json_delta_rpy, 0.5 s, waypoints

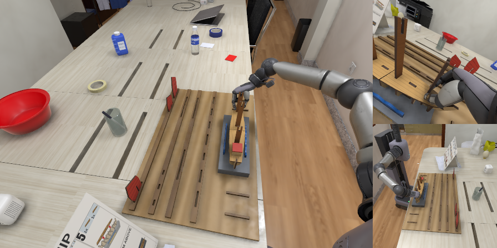R 463 -457 129, -10 42 -90, 97 24 1, 7, tips 13 25 105, 13 51 106, 6 38 53, -8 36 47. Base. Camera 353 199 711, 34 -60 -73, -89 -45 -5

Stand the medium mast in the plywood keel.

{"arm": {"position": {"x": 0.0, "y": -0.1, "z": -0.1}, "rotation": {"roll": -0.6, "pitch": 0.1, "yaw": -0.2}, "grip": 0.13, "thumb": {"thumb_x": 0.0, "thumb_y": -3.2, "thumb_z": 0.0}, "index": {"index_x": -0.1, "index_y": 3.4, "index_z": 0.1}, "middle": {"middle_x": 0.0, "middle_y": -0.4, "middle_z": 0.4}, "ring": {"ring_x": 0.0, "ring_y": -0.4, "ring_z": -0.1}}, "base": {"forward": -0.1, "left": -0.4, "turn_left": 0.0}}
